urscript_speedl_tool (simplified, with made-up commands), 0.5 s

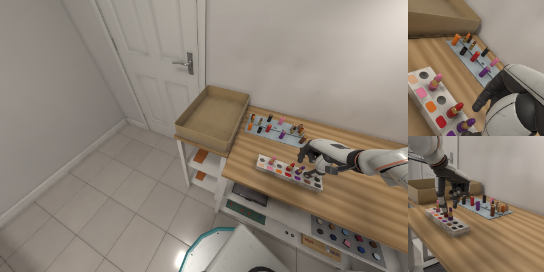R 423 522 290, 1 100 3, 4 -3 100, 24, tips 22 35 177, 22 99 178, 9 62 105, -14 57 93, -30 55 84. Base. Camera 611, 0 75 66, 100 0 0

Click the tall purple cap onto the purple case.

speedl(in_tool([-0.005, 0.132, -0.041, 0.02, 0.01, 0.17]), a=5)
rq_move(209)
set_thumb([0.000, 0.000, 0.000])
set_index([0.000, 0.000, 0.000])
set_middle([0.000, 0.000, 0.000])
set_ring([0.000, 0.000, 0.000])
set_little([0.000, 0.000, 0.000])
set_base([0.000, 0.000, 0.000])
